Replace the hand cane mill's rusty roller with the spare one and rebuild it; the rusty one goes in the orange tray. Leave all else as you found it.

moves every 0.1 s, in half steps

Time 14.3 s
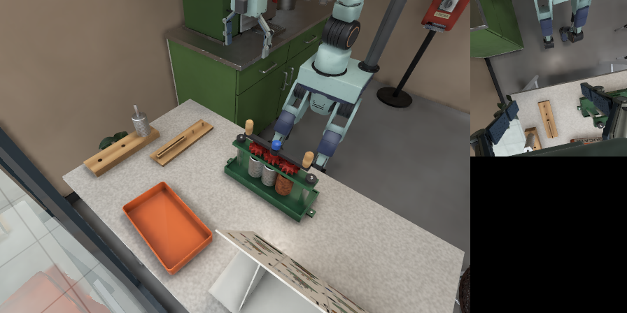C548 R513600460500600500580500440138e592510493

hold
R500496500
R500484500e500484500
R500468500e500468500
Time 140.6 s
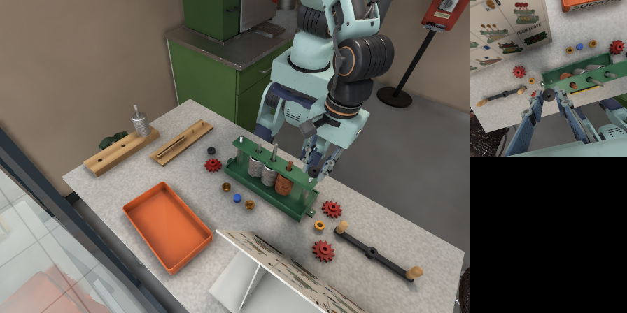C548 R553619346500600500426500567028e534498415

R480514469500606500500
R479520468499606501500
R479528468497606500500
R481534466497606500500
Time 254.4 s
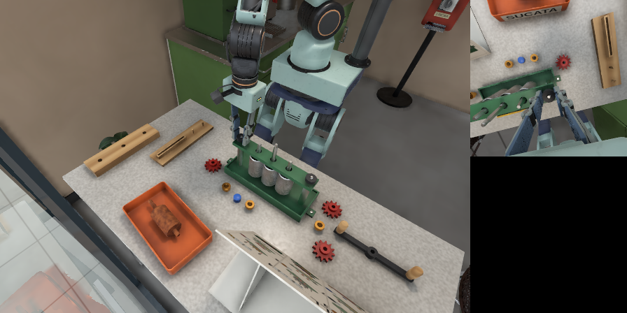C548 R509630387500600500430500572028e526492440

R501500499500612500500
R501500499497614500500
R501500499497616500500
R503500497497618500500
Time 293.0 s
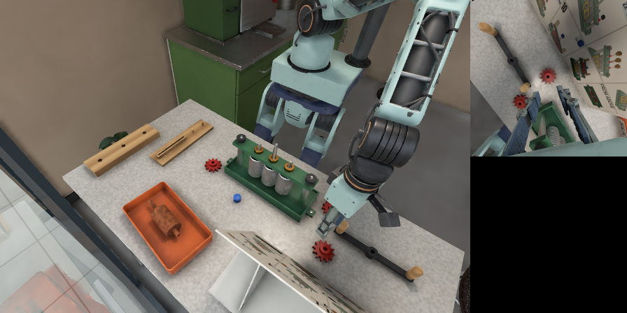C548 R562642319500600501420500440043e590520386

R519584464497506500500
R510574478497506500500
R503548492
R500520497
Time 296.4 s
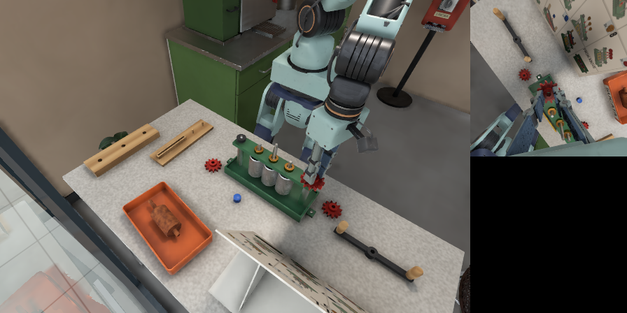C548 R550616344500600499418499443023e585497409

R456486591
R466510573
R476526545
R489522521
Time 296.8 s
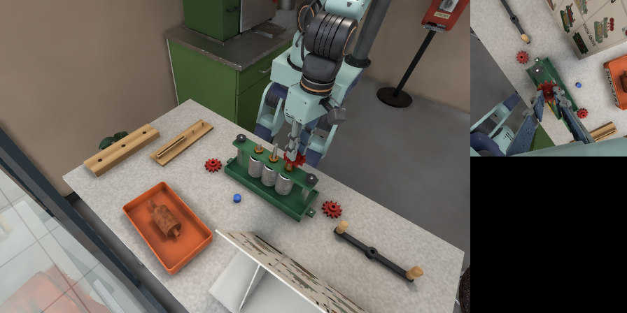C548 R543616359500600499418500443023e580491417

R497508506
hold
hold
R500502500
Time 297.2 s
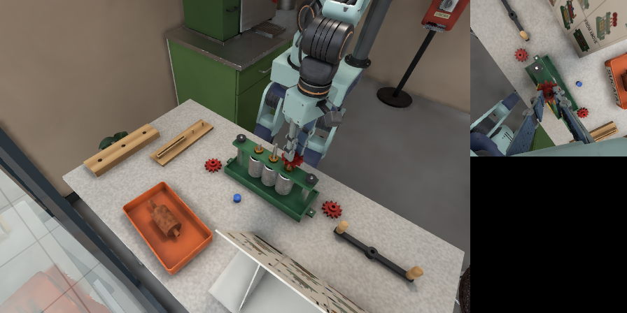C548 R542618360500600500418500443023e580491416

R499508501
R499516501
R499518499
R500512500
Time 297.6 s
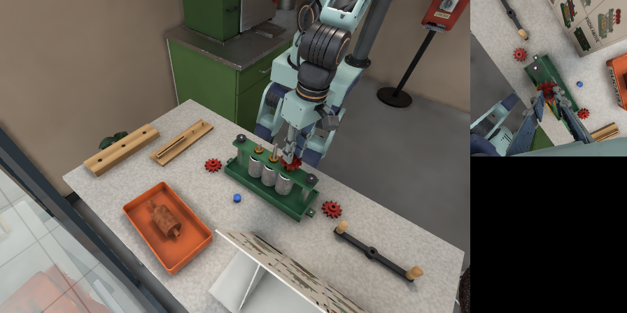C548 R542621360500600500418500443023e580492414

hold
hold
R500498500
R500502500
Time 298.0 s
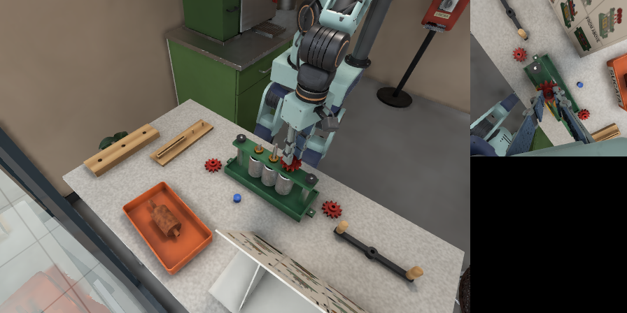C548 R542622360500600500418500443023e580493414

R501516499
R500528500
R500520500
hold
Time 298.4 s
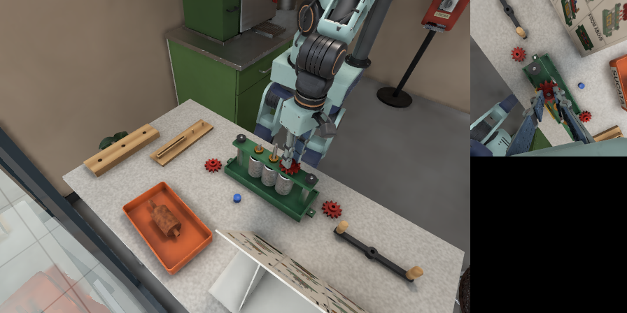C548 R542625360500600500418500443023e580494411

hold
R500504500500500500519
hold
hold
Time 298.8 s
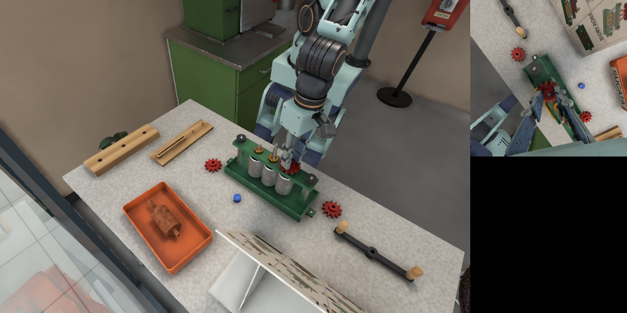C548 R542626360500600500418500443034e580494411

hold
hold
hold
R500490500
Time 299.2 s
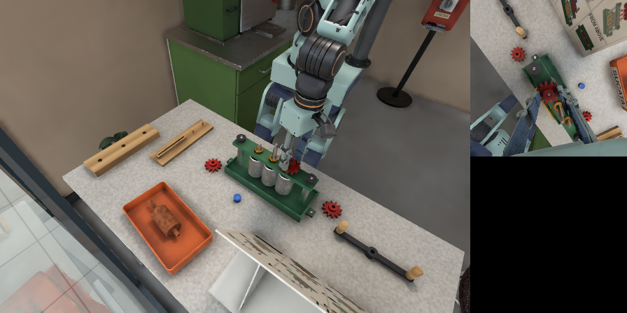C548 R542626360500600500418500443042e580494411

R500474500
R491452505
R471432515
R446428527
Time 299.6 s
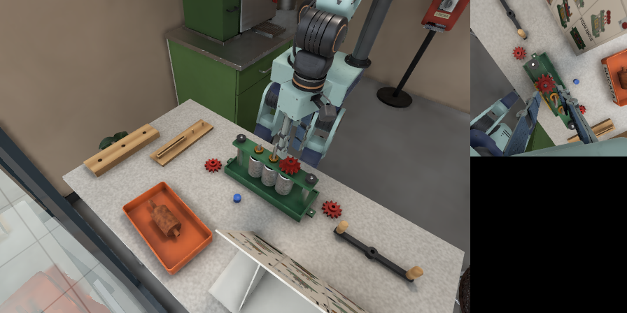C548 R537614363500600500418500443042e578490418

R426442537
R411460545
R405478547
R404494549e472504487
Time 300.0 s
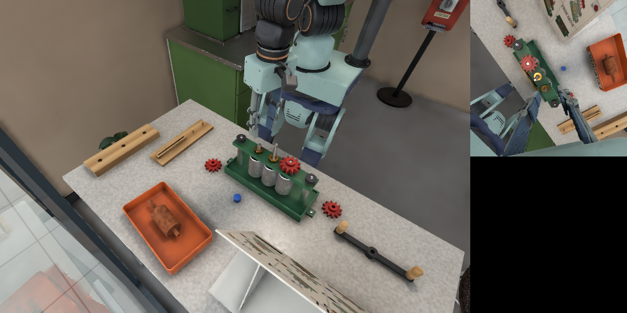C548 R521606371500600500418500443042e571487424

R405512547
R408532545
R414550542
R426566537
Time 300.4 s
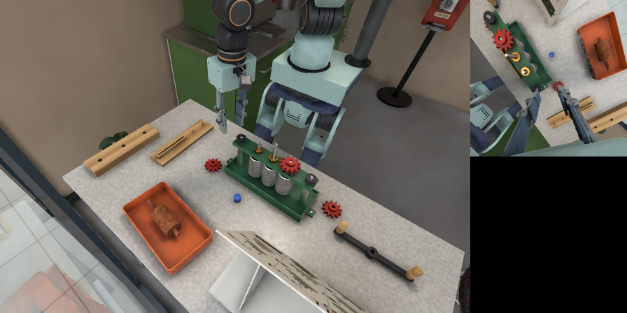C548 R499614382501600500418501443042e562491416

R436580531
R449592524
R461600519
R471602513
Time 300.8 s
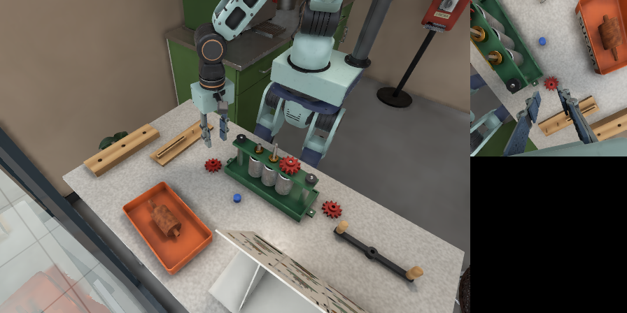C548 R488635387501600500418501443042e549500404

R481604509
R490594504
R496576501
R500548500
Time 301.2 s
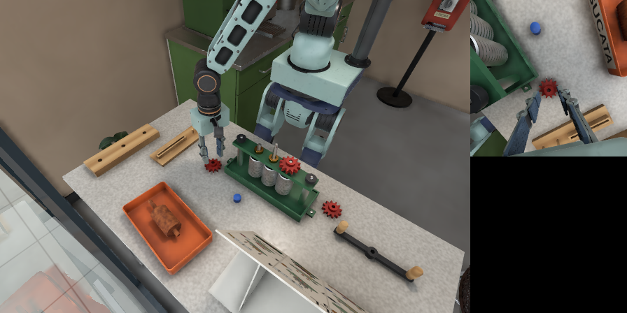C548 R486654388501600500418501443042e537511396

R500520500
hold
hold
hold
hold
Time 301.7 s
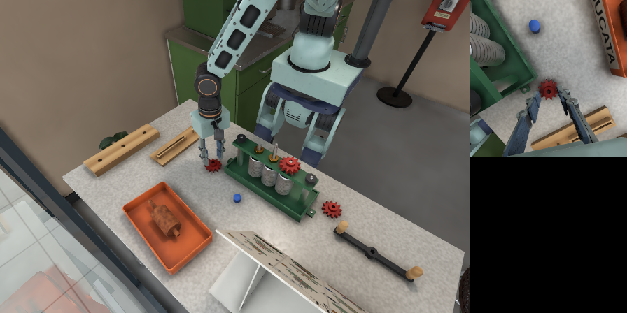C548 R486655388500600500418500443042e535513396

R501514501500502500500
R501528501
R500526500
R500514500
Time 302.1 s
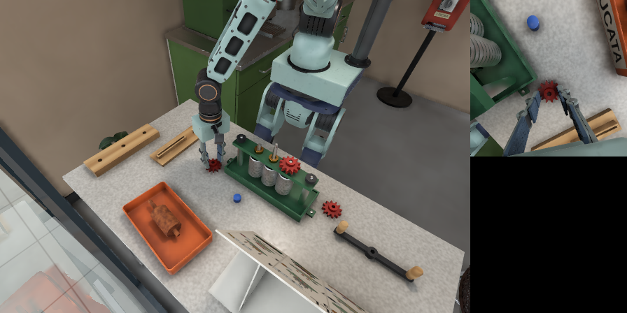C548 R487660388500600500417500444042e533515395

hold
R500500500
hold
R500500500500500500460
R500500500500500500460
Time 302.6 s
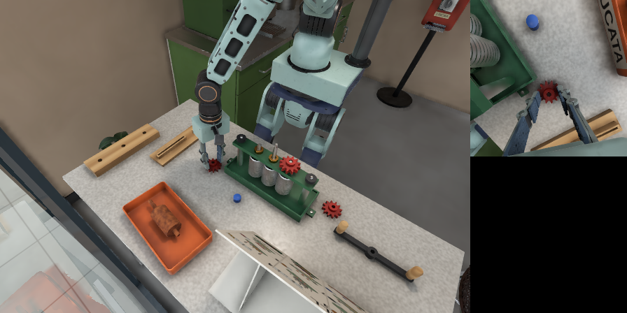C548 R486660388500600500417500444042e533515395

R500500500500500500460
hold
hold
hold
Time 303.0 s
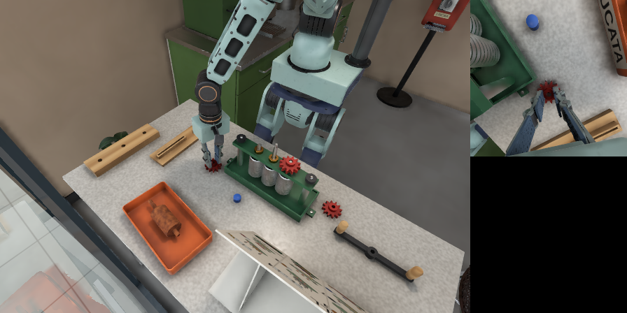C548 R486660388500600500417500444023e533516395

hold
hold
R500492500
R500478500
R503448500
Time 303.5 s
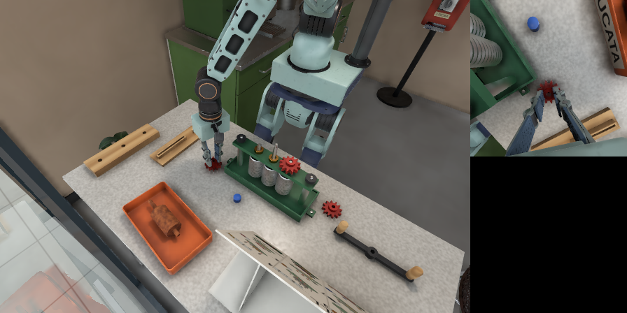C548 R487657388500600500417500444023e534514395

R504416499
R511398498
R517392495
R525394491e570448539
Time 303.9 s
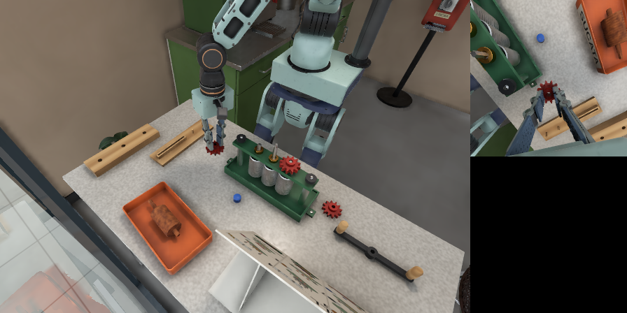C548 R489635387500600499417500444023e546502403

R533394489
R546402485
R558412483
R573426477
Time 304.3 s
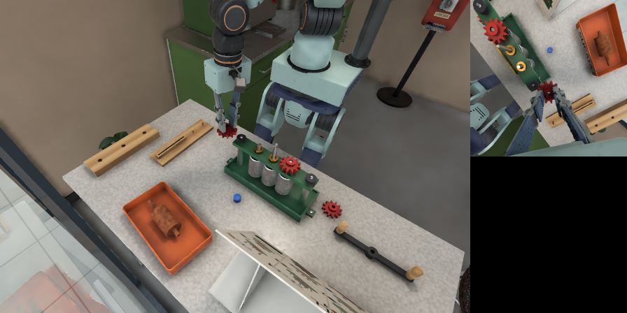C548 R500614384499600500417499444023e560491415

R585446472
R594482470501498499500
R589516471
R566540478
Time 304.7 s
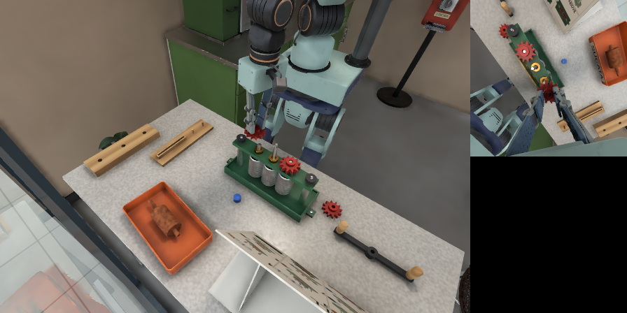C548 R517611378499600501418500443023e570487424

R535546488
R510532496
hold
hold
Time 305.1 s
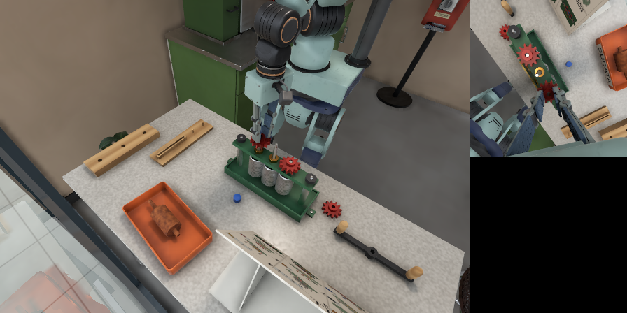C548 R522618377500600500418500443023e571489420

hold
R501504499500498500500
R501508499
R500514500
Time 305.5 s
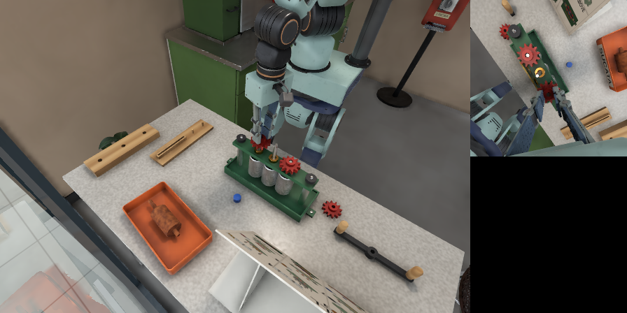C548 R522619377500600500418500442023e570489419

R500518500
R500512500
hold
R500510500500500500500
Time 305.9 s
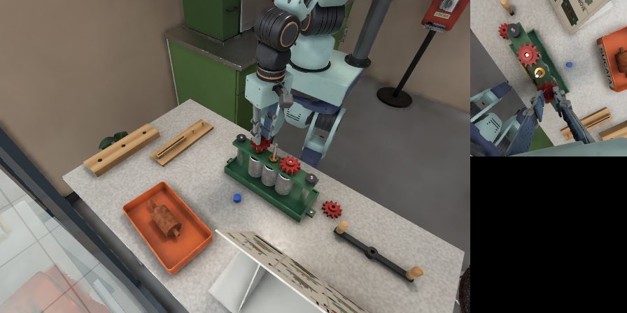C548 R522620377500600500418500442023e570489418

hold
R500508500
R499496499
R499486499
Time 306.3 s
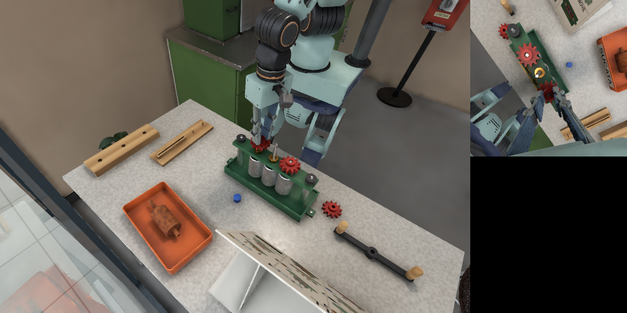C548 R522620377500600500418500442023e570489419

R500484500
R501490501
hold
hold
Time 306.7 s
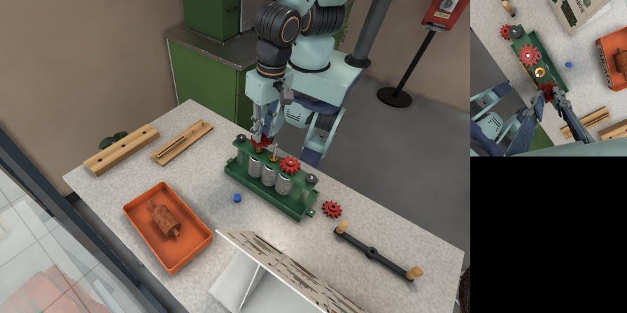C548 R522618377500600500418500442023e570488420

R499504501
R496508501
R496514501
R499518501
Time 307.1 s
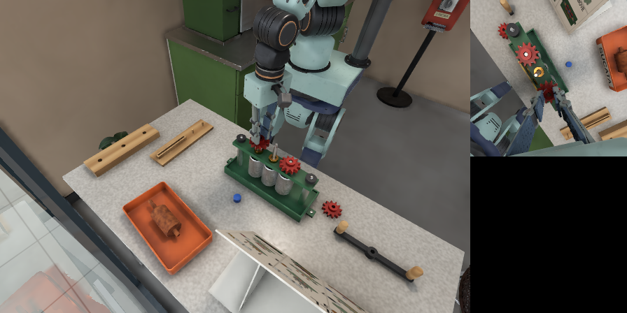C548 R521620377500600500418500442023e570489419

R501512501
R503510500
hold
hold
R503500500
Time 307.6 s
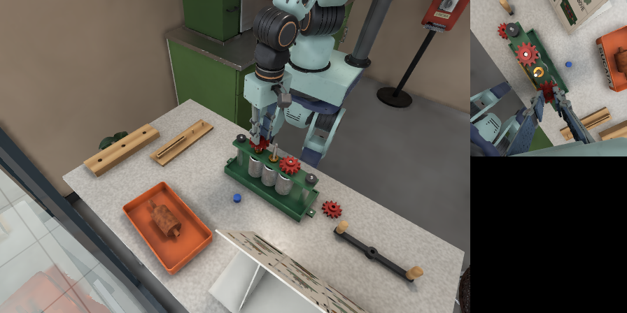C548 R521620377500600500418500442023e570489418

R503492500
R503490497
R504494496
R503508497
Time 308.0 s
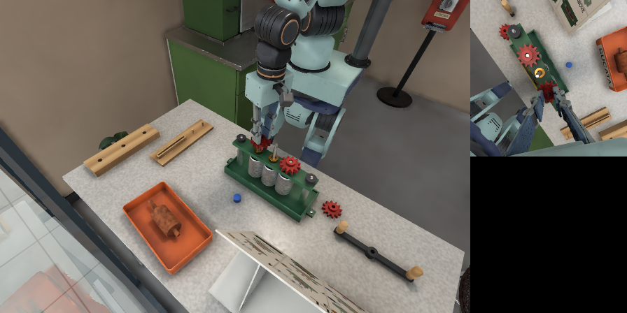C548 R522619377500600500418500442023e570489419

R501516499
R500512500
hold
hold
R500500500
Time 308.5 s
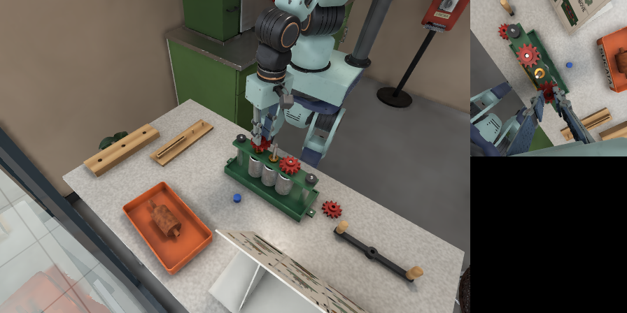C548 R522620377500600500418500442023e570489418

R499492501
R497490500
R496494498
R496508498
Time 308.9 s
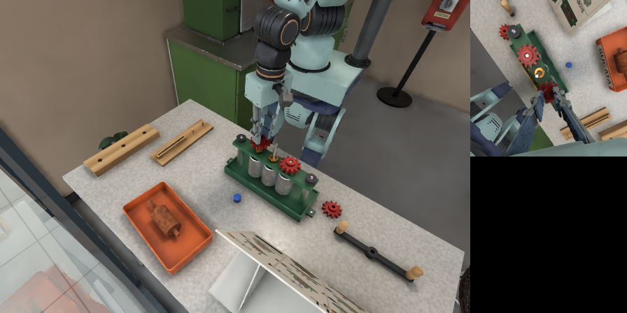C548 R522619377500600500418500442023e570489419

R500516500
R501512501
hold
hold
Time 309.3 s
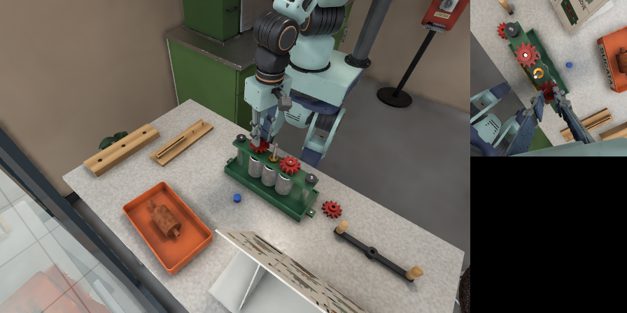C548 R522622377500600500418500442023e570490417

hold
R499514499
R499528499
R500522500
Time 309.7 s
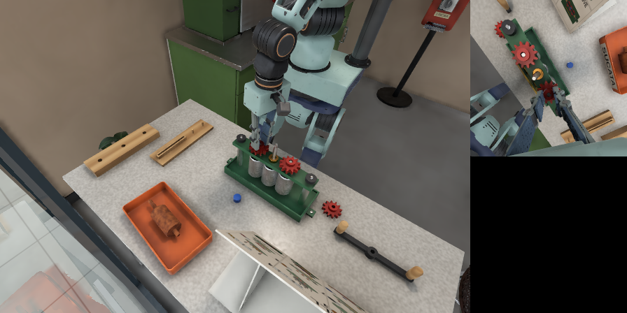C548 R522625376500600500418500442023e569491414

R500506500
hold
hold
R500504500500500500519
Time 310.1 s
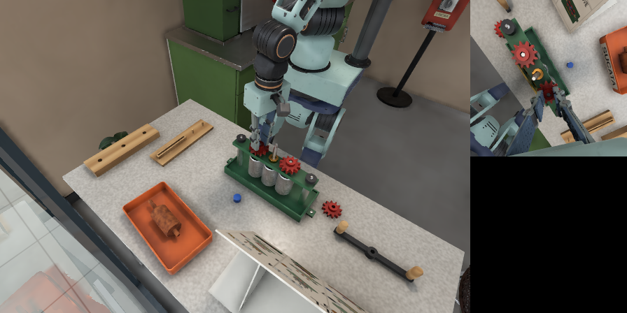C548 R522625376500600500418500442023e569492414

hold
hold
hold
hold
hold
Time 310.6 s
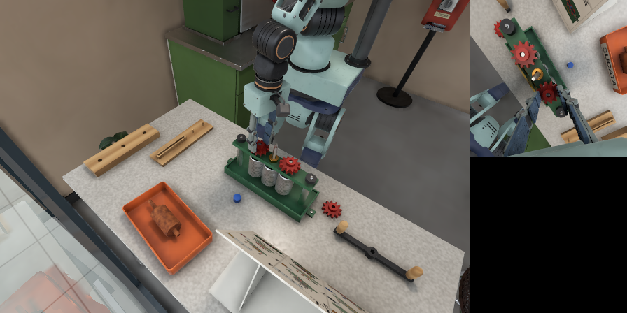C548 R521626376500600500418500442042e569492414

R500490500e507498505
R500472500e510490518
R506454497500496500500e510482534
R513442494500486500500e509478549
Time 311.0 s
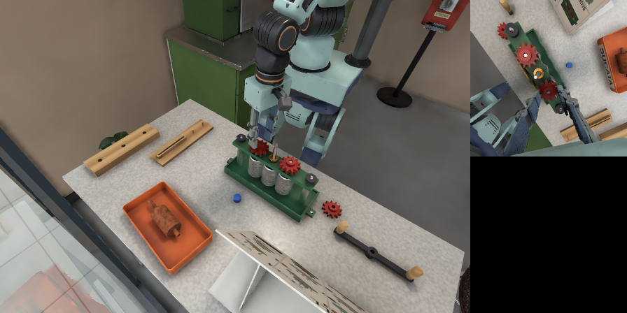C548 R522622376500600500419500442042e571490418

R533440483500476500500e511478552
R561448469500470500500
R583466458500468500500
R593486451500468500500
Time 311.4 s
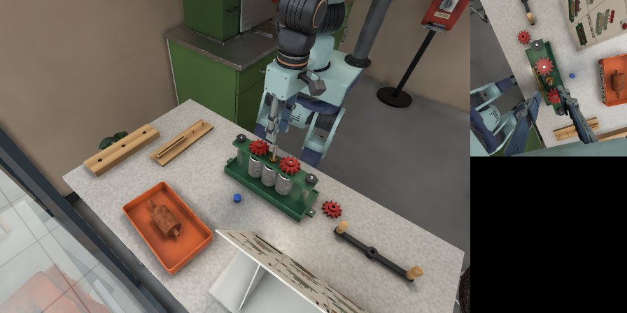C548 R531610371500600499431499428042e574485428

R595508450501470499500
R592524450501472499500
R589536452500474500500
R586548455499474499500
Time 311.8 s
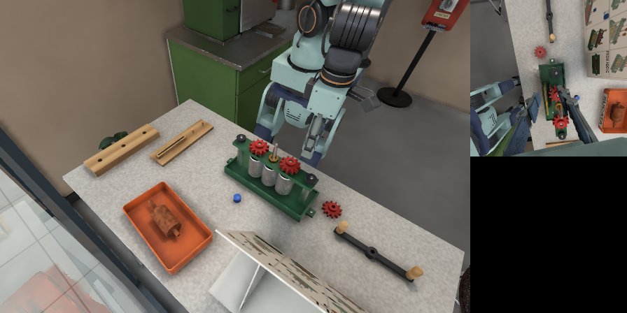C548 R554613359499600500451500413042e581488423

R579558459499476499500
R572568460499476499500
R563578465499478499500
R552586472499480499500
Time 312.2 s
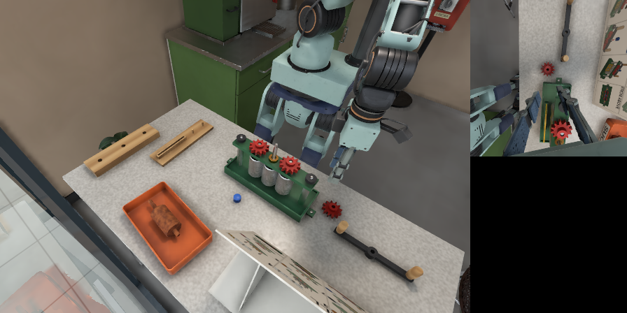C548 R570628351500600501467501405042e588496411

R542594475497480500500
R531600480497480500500
R519594488499484499500
R507576493499490499500
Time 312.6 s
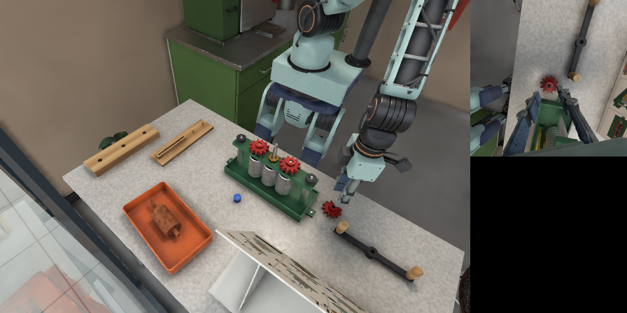C548 R578647347499600501480501402042e592508397

R501550499499494499500
R500520500
hold
hold
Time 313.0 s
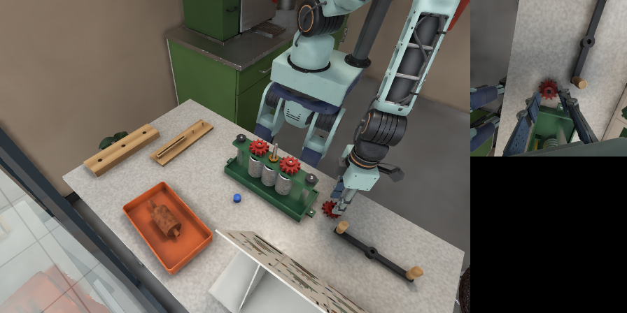C548 R578655347500600500484500401042e591512393

hold
R499516501
R499530501499502501500
R500526500
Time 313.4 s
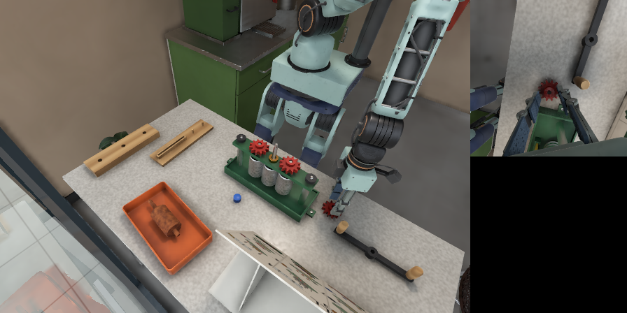C548 R578658347500600500484500401042e591513392

R500512500
hold
hold
R500500500500500500460
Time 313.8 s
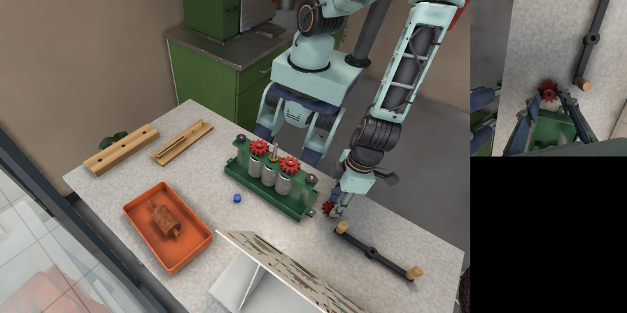C548 R578660347500600500483500401042e591514391

R500500500500500500460
R500500500500500500460
R500500500500500500464
hold
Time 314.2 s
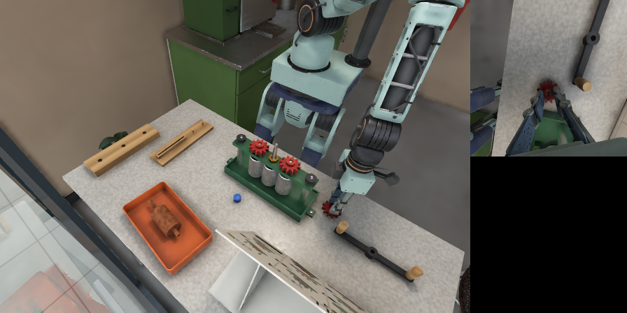C548 R578660347500600500483500401023e591514391

hold
hold
hold
R500492500
R500478500
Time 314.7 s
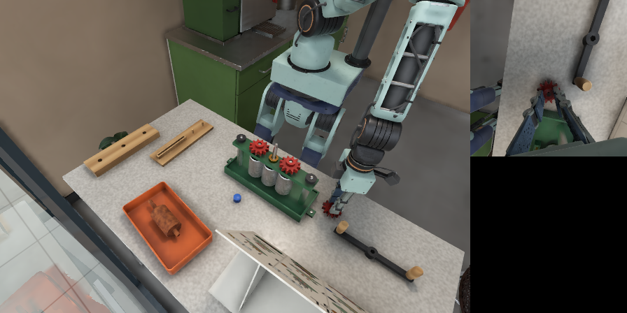C548 R578659347500600500483500401023e591514391

R499446501e508468533
R496416504e507452550
R488396508e498442561
R481392509e489440566
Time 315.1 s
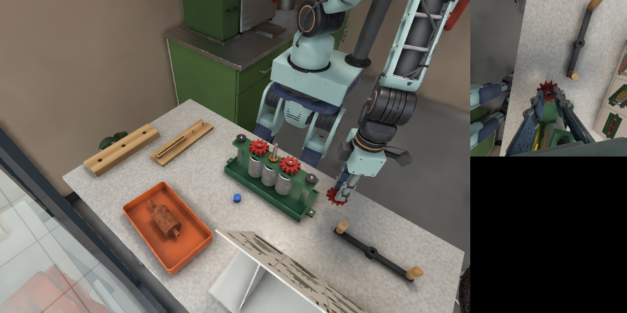C548 R576640348500600499483499401023e591504401

R472394514e481446566
R462396518e474450567
R452400524
R442408528
